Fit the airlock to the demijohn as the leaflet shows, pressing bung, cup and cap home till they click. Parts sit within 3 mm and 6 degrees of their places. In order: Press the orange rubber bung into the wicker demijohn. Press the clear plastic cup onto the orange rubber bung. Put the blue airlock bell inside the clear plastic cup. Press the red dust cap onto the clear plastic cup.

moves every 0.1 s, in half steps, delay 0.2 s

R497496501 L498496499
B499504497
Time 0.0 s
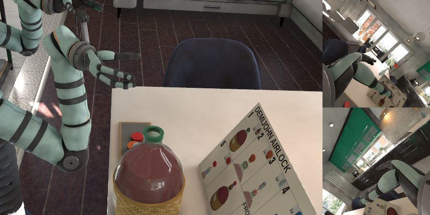C534 R492600432600497494494503400080t513490603i518589604m503590605e453673443 L450610536569498427427495432080t513510603i518411604m503411605e383669590

L496498500 B496516491
R492494503 B493530483
B490542475
B488550471
B487553470
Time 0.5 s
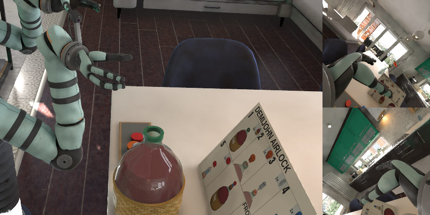C534 R478600435599497488488503401080t513490603i518589604m503590605e443672449 L443610541564498423423495436080t513510603i518411604m503411605e380670598

B488551471
R505502493 L505498493 B490543475
B493531481
B496516490
hold
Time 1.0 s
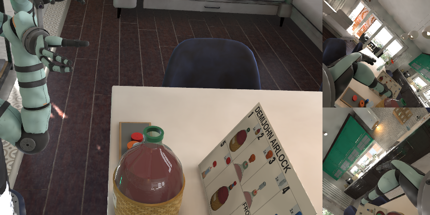C534 R458599443598497479479503402080t513490603i518589604m503590605e423673458 L433610551557498418418495443080t513510603i518411604m503411605e375669613

hold
hold
hold
hold
hold
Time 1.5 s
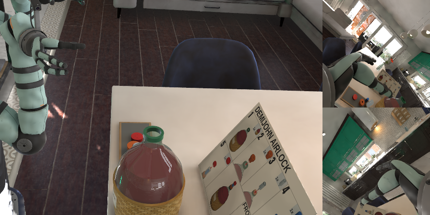C534 R458600441598497479479503402080t513490603i518589604m503590605e422672458 L433610550557498418418495443080t513510603i518411604m503411605e375669614

hold
hold
hold
R497492501498502499500
R498482506493508495500
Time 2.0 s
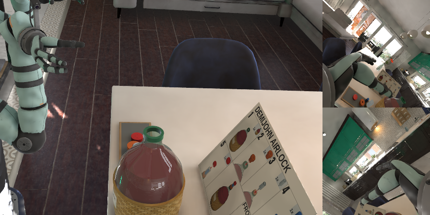C534 R458599441598497479479503402080t513490603i518589604m503590605e422673458 L433610550557498418418495443080t513510603i518411604m503411605e375669614

R499470508484514491500
R501458513475520486500
R503448525466524482500
R501438539454528475500e506476457
R501432561442530468500e504470448
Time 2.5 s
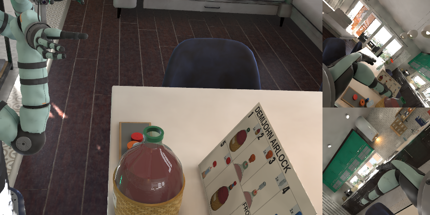C534 R459589445591479464460485409080t513490603i518589604m503590605e423669452 L433610550557498418418495443080t513510603i518411604m503411605e375669614

R507436589426530464500e502462436
R515452618408526461500e499454428
R528488645391518465500e493448422
R549540662373512473500e488440418
R577604662356504488500e481432417
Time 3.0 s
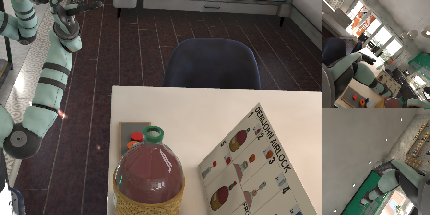C534 R462576473569431479432448448080t513490603i518589604m503590605e424658436 L433610550557498418418495443080t513510603i518411604m503411605e375669614

R596648637356498509500e483434431
R591642607380494530500e489448457
R570610588409492543500e500468485
R553586582428490551500e506476500
R545582572437494555500e510482508
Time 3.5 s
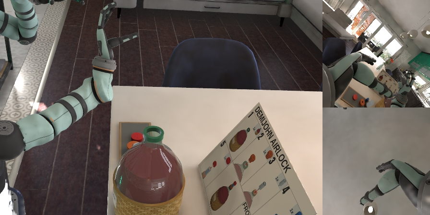C534 R485610510574460554441423524080t513490603i518589604m503590605e421645423 L433610550557498418418495443080t513510603i518411604m503411605e375669614

R539586559442498559500e512482509
R533592541445504562500e513482512
R528592522448508561500e511484511
R519590507450512560500e511482511
R511586494453518559500e513482512
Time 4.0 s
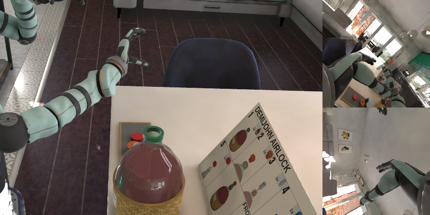C534 R497638524576533556484426566080t513490603i518589604m503590605e424642426 L433610550557498418418495443080t513510603i518411604m503411605e375669614

R503578482457520554500
R499568470459524548500
R495556464461526543500e511486515
R492546460464526537500e509492514
R491538458467524530500e509492514
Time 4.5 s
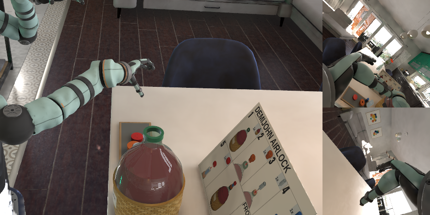C534 R499661516555581519529460587080t513490603i518589604m503590605e426638428 L433610550557498418418495443080t513510603i518411604m503411605e375669614

R490530460471524525500e508492512
R491520464475522520500e508492512
R492512467476518516500e508494512
R491506473482514512500e505496509
R492502482488510508500e505496509
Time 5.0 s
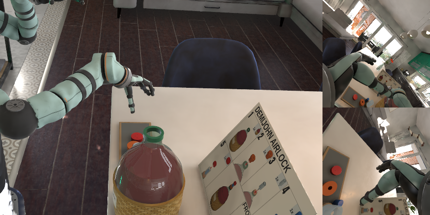C534 R497670504535593486553492584080t513490603i518589604m503590605e428635430 L433610550557498418418495443080t513510603i518411604m503411605e375669614

R494500489492506503500e505498509
R496498494495504502500e502502505
hold
hold
hold
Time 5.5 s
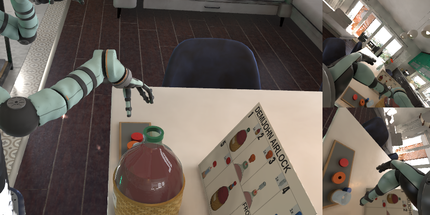C534 R496671501530593478558500581080t513490603i518589604m503590605e428635430 L433610550557498418418495443080t513510603i518411604m503411605e375669614

hold
hold
R495494502
hold
R497494503
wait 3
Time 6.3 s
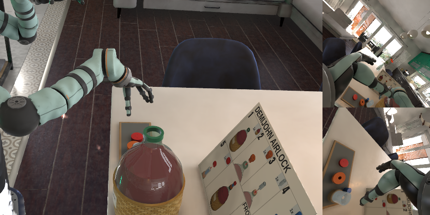C534 R495671501530593478558500581080t513490603i518589604m503590605e428634431 L433610550557498418418495443080t513510603i518411604m503411605e375669614

Rm500497500
Ri498500500m500480498
Ri496500500m500457484
Ri496500500m501452463
Ri497500500m502468462
Rm502487474
hold
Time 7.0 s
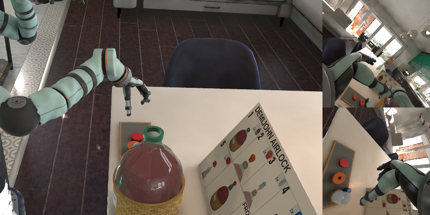C534 R495671501530593478558500581061t513490603i514589604m505538570e428634431 L433610550557498418418495443080t513510603i518411604m503411605e375669614

Rm500499495
Rt500501500i500499500
R496506500501500498500t500507501i500493501
R493518501499498497500t500511501i500491501
R490538504498498495500t500508501i500492501
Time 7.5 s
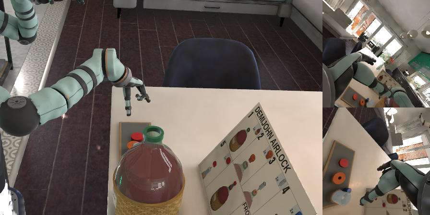C534 R495672501531593478558500582055t513493604i513585605m505537563e428635430 L433610550557498418418495443080t513510603i518411604m503411605e375669614

R488560508496498494500t500506500i500495500
R488574508496498494500t500507501i500491501m500499499
R489580506498498495500t500501500i500498500m500499500
R492578503
R494572504499500497500t500498500
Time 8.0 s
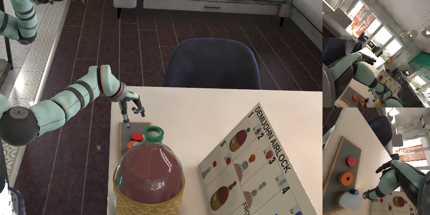C534 R493689502535591476556500583040t513503605i513575606m505536562e426644431 L433610550557498418418495443080t513510603i518411604m503411605e375669614

R497554503
R497534501
R496516500
hold
hold
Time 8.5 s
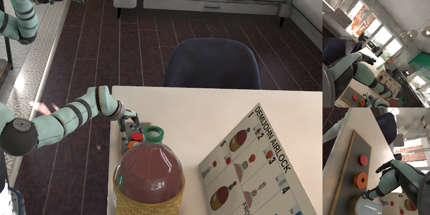C534 R493703503536590476556500583043t513501605i513577605m505536562e425652433 L433610550557498418418495443080t513510603i518411604m503411605e375669614

R497506501
R499520502
R499528502
R497532501
R498526499
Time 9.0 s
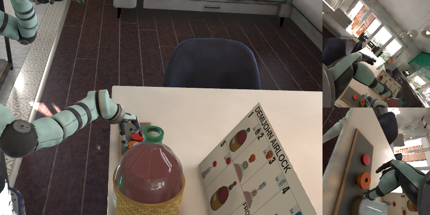C534 R493707503536590476556500583043t513501605i513577605m505536562e424654434 L433610550557498418418495443080t513510603i518411604m503411605e375669614

R497516501
R497506501
hold
hold
Ri500496500
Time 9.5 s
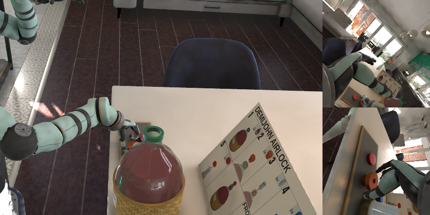C534 R493712503536590476556500583043t513501605i513577605m505536562e424657435 L433610550557498418418495443080t513510603i518411604m503411605e375669614

Rt500503499i500494500
hold
Rt500503500i500494500
Rt499505500i499494500
hold
Rt500504500i500495500
Rt500504500i500495500
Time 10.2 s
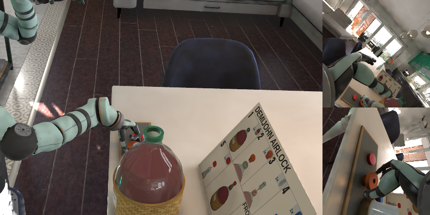C534 R493712503536590476556500583033t512506604i513568605m505536562e424657435 L433610550557498418418495443080t513510603i518411604m503411605e375669614

Rt500504500i500495500
Rt501500500i500499500
Rt501504500i501495500m500500499
Rt501509500i501491499m500500498
R498494499t500513499i501487498m500500497
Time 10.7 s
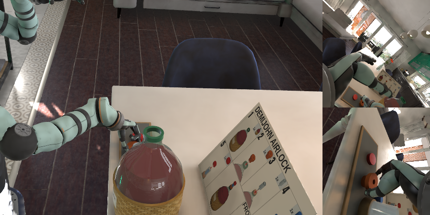C534 R493712503536590476556500583030t513508604i513565605m505536562e424657435 L433610550557498418418495443080t513510603i518411604m503411605e375669614

R498480499
R497464501t500514498i501487497m500500497
R497456501i501487497
R497458501m500500497
R497474501
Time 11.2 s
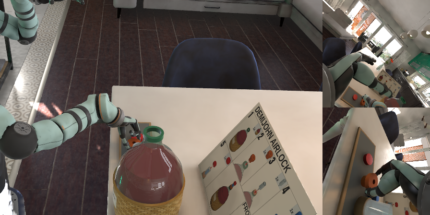C534 R493706503536590476556500583026t513511604i512563605m505536558e424654433 L433610550557498418418495443080t513510603i518411604m503411605e375669614

hold
Rm500500497
hold
R498494499
R498482499
R499464497m500501499
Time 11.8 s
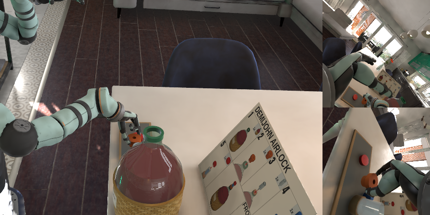C534 R493703503536590476556500583026t513511604i512563605m505536554e425652433 L433610550557498418418495443080t513510603i518411604m503411605e375669614

R499438491
R499416487
R501404481499502502500
R503402475499506502500
R506404468500510500500
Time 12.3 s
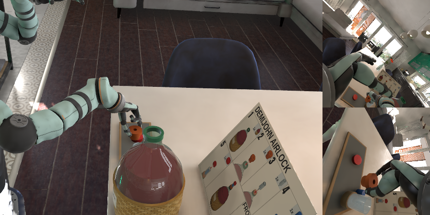C534 R493686500536590476557500582026t513511604i512563605m505537553e426643429 L433610550557498418418495443080t513510603i518411604m503411605e375669614

R508408458500514500500
R508408454500516500500
R509410452500516500500
R509410452500516500500
R509410452499518502500
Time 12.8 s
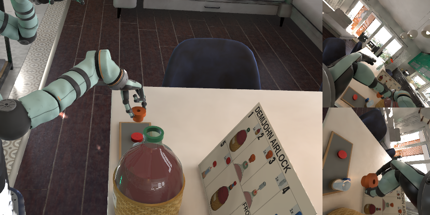C534 R496663489533590472565500576026t513511604i512563605m505537553e424629423 L433610550557498418418495443080t513510603i518411604m503411605e375669614

R509410452497518501500
R509410450498518499500t499513499i502487498m500501499
R510416448500516500500
R510426442500516500500
R513446430498516499500
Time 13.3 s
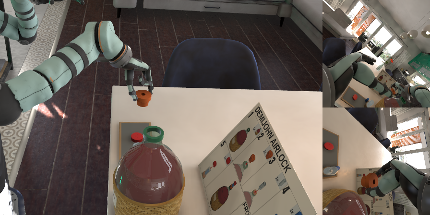C534 R499638474527591467578500563027t512511604i513563605m505538553e422618421 L433610550557498418418495443080t513510603i518411604m503411605e375669614

R516464418498514499500
R517480414500512500500
R515492413500510500500
R513504425498508499500
R510514442
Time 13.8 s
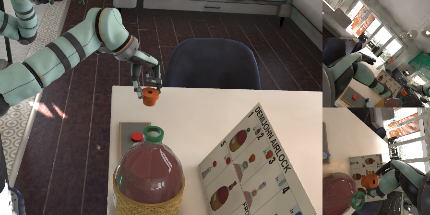C534 R503630453522591464585500553027t512511605i513563605m505538552e417614416 L433610550557498418418495443080t513510603i518411604m503411605e375669614

R506514464499502497500e492500488
R501510481
R497502492
R496498499
hold
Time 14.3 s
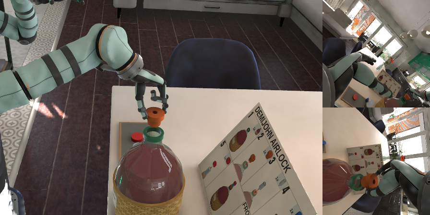C534 R506633441522590463586500551027t511511605i513563605m505538552e414614413 L433610550557498418418495443080t513510603i518411604m503411605e375669614

hold
R497502503
R495508502503500499500
R493514501t502513498
R494516500503500497500
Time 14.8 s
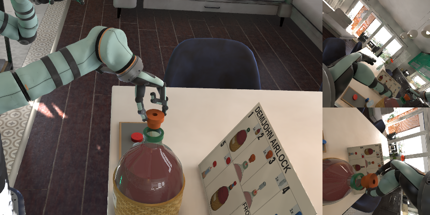C534 R506635441522590464586499551027t511511605i513563605m505538552e414614413 L433610550557498418418495443080t513510603i518411604m503411605e375669614

R496514500
R497514503
R497514503
R497514501
R497516501
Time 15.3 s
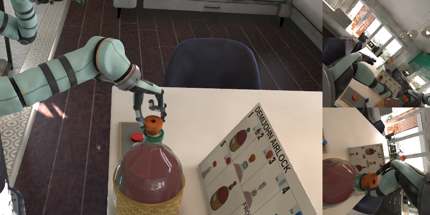C534 R505639441524591465586497551028t511511604i512564606m505538552e412615411 L433610550557498418418495443080t513510603i518411604m503411605e375669614

R497516501
Rt505512499
hold
Rt501511498i501487497
Rt500506499i501494499
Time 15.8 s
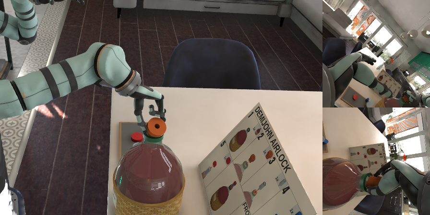C534 R506643441523591465586498551017t513517604i513556605m505538552e412616411 L433610550557498418418495443080t513510603i518411604m503411605e375669614

Rt499503500i500497500m500500501
Rm500499502
Rt500502500i500498500m500500501
R497498501t500501500i500499500m500500499
Rt500500499i500500499
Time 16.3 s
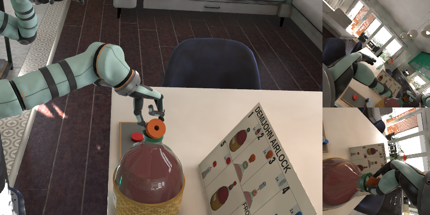C534 R505643441523591465586498551018t513517604i513557605m505538554e412616411 L433610550557498418418495443080t513510603i518411604m503411605e375669614

Rt500499499i500501499
Rt500498500i500502500
Rt500497500i500503500
Rt500490501i500512501m500499504
Rt500490501i500513501m500498506
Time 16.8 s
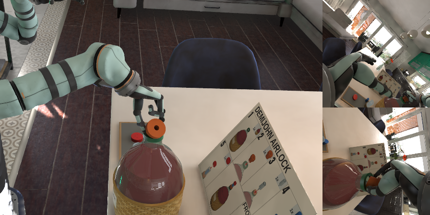C534 R505643441523591465586498551021t513515604i513559605m505538552e412616411 L433610550557498418418495443080t513510603i518411604m503411605e375669614

Ri500511500m500498506
Rm500500506
Rt500499500m500501505
Rt500501500i500501500
R497492501m500500502
